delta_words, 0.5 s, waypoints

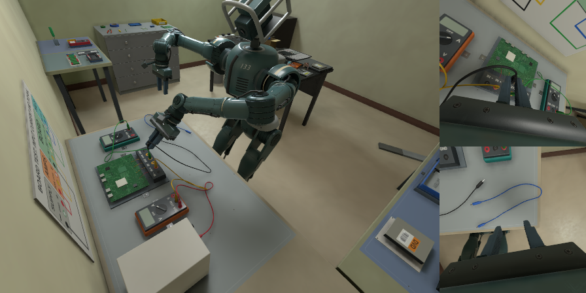R -269 510 1005, -7 99 -7, -70 0 72, 46. L -238 543 609, -61 73 -31, -70 -31 65, 10. Base. Camera 709, 4 66 75, 100 -6 0

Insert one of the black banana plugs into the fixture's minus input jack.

R left 1 up 1 L right 10 down 55 near 35 tipnear 17 cw 10 tipright 7 close 10 B500500500
